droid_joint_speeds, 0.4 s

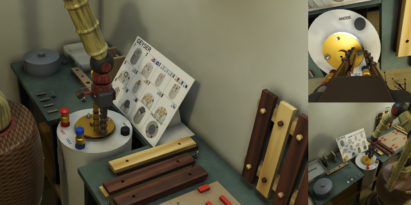R joints -1 3 46 110 0 21 1, 426 4 61, 0 0 -100, 0 -100 0, 30. Torso joints 262. Base. Camera 5 -1181 986, 40 75 -54, 90 -43 7

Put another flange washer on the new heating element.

[-0.01, -0.10, -0.06, 0.06, 0.00, 0.10, 0.01, 0.78, 0.000, 0.000, 0.000, 0.000]
